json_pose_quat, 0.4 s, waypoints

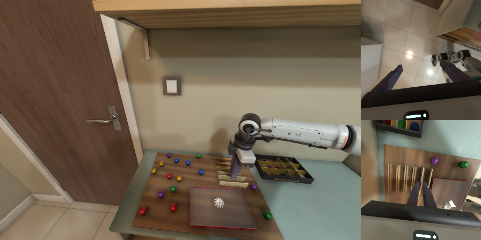R 393 -376 56, 0 0 -100, -90 44 0, 14. L 271 400 196, 0 0 -100, 0 -100 0, 128. Base. Head -21 30. Camera 154 -32 530, 81 -31 -50, -36 -93 0
{"right": {"position": [0.393, -0.376, 0.056], "rotation": [0.000, -0.531, 0.848, 0.001], "gripper": 0.014}, "left": {"position": [0.271, 0.400, 0.196], "rotation": [0.000, 1.000, 0.001, 0.000], "gripper": 0.128}, "base": [0.000, 0.000, 0.000], "head": [-0.367, 0.523]}

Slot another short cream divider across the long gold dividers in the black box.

{"right": {"position": [0.394, -0.375, 0.034]}, "head": [-0.365, 0.523]}
